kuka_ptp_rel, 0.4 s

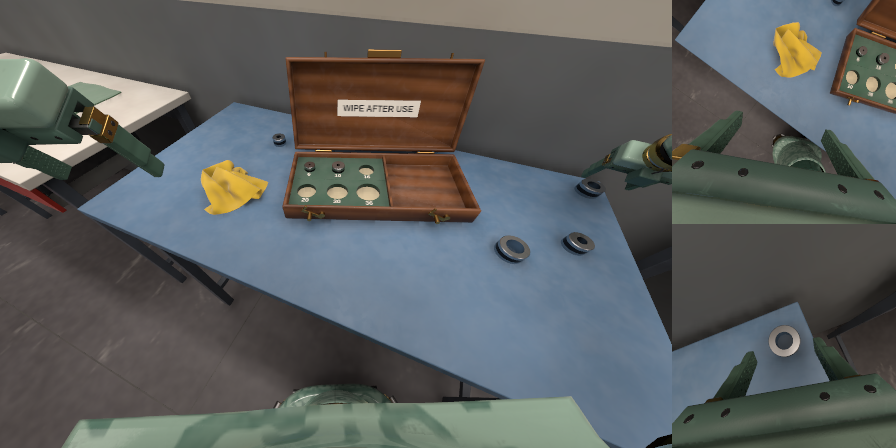R joints 96 70 -95 53 99 -61 37, 572 -700 67, 43 -30 -85, -55 -83 1, 79. L joints 122 68 -77 131 144 -125 107, 408 280 262, 34 0 -94, 0 -100 0, 110. Torso joints 267. Base. Camera 170 -3 443, 60 -2 -80, -4 -100 0

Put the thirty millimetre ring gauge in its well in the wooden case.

R: PTP_REL {A1 -0.92, A2 -0.99, A3 0.12, A4 -1.77, A5 0.51, A6 0.94, A7 -1.15}
R: GRIP(74.9)
